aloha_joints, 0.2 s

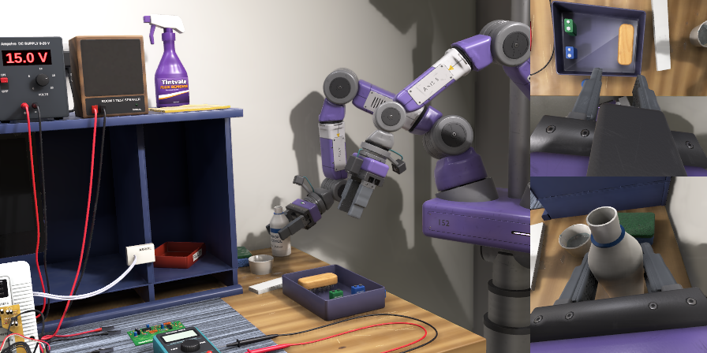R joints 42 40 -24 127 138 70 1, 379 -501 75, 87 -26 -42, -28 -96 3, 56. L joints -44 49 -9 91 -19 29 25, 486 -170 197, 34 -25 -91, -46 -88 8, 42. Torso joints 295. Camera 1583 648 494, -70 -69 -16, -70 72 -4
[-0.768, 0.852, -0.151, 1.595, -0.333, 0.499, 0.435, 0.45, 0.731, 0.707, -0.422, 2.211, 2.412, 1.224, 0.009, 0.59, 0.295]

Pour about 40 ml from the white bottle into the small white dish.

[-0.768, 0.852, -0.151, 1.596, -0.333, 0.498, 0.435, 0.45, 0.640, 0.606, -0.468, 2.228, 2.397, 1.021, -0.011, 0.51, 0.295]
